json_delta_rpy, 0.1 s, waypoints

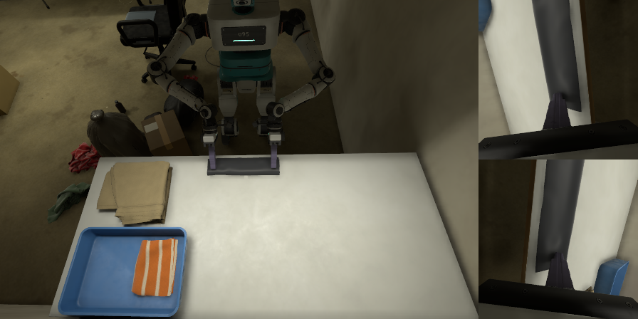R 664 -152 838, 63 0 -77, 77 1 63, 0. L 662 132 839, 63 0 -77, -77 0 -63, 0. Base. Camera 1192 35 1869, -48 -5 -88, -2 100 -5

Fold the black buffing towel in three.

{"right": {"position": {"x": -22.0, "y": -2.6, "z": -26.1}, "rotation": {"roll": -0.1, "pitch": 3.4, "yaw": -0.3}}, "left": {"position": {"x": -21.4, "y": 1.4, "z": -24.6}, "rotation": {"roll": -0.3, "pitch": 3.2, "yaw": 0.2}}}
